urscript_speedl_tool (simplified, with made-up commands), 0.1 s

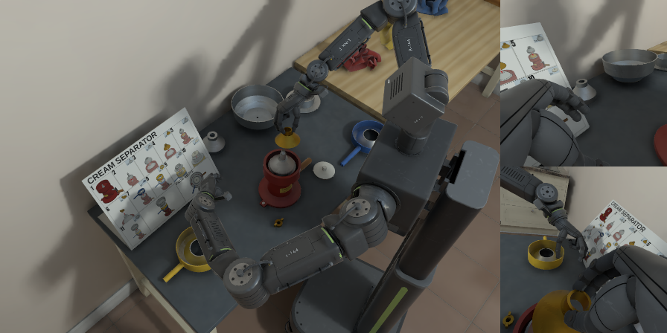R 119 1031 924, 3 90 -44, -98 -6 -20, 20, tips 13 23 105, 20 56 105, 5 56 105, -8 36 48, -18 35 43. L -89 1175 798, 48 79 37, 41 17 -89, 56, tips 12 -5 105, 20 -74 105, 6 -74 106, -9 -34 55, -18 -33 50. Base. Camera 2117, 0 80 60, 100 0 0

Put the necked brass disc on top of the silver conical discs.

right: speedl(in_tool([0.004, 0.025, 0.069, 0.08, 0.02, -0.10]), a=5)
right: rq_move(238)
right: set_thumb([0.000, 0.000, 0.000])
right: set_index([0.000, 0.000, 0.000])
right: set_middle([0.000, 0.000, 0.000])
right: set_ring([0.000, 0.000, 0.000])
right: set_little([0.000, 0.000, 0.000])
left: speedl(in_tool([0.000, 0.000, 0.000, 0.00, 0.00, 0.00]), a=5)
left: rq_move(80)
left: set_thumb([0.000, 0.000, 0.000])
left: set_index([0.000, 0.000, 0.000])
left: set_middle([0.000, 0.000, 0.000])
left: set_ring([0.000, 0.000, 0.000])
left: set_little([0.000, 0.000, 0.000])
set_base([0.000, 0.000, 0.00])
